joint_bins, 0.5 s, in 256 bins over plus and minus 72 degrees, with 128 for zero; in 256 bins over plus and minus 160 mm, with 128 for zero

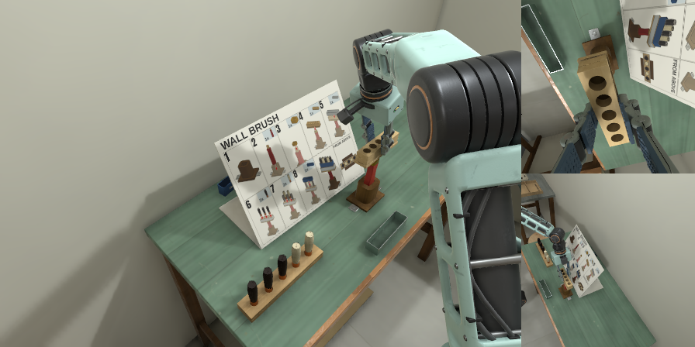R joints 25 30 -20 83 -6 56 52, 452 -428 204, -1 -33 -94, 100 -1 -1, 31. Torso joints 274. Base. Camera 139 225 751, 56 -47 -69, -68 -73 -5

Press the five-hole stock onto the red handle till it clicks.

127 128 128 132 127 123 128 36 128 128 128 128
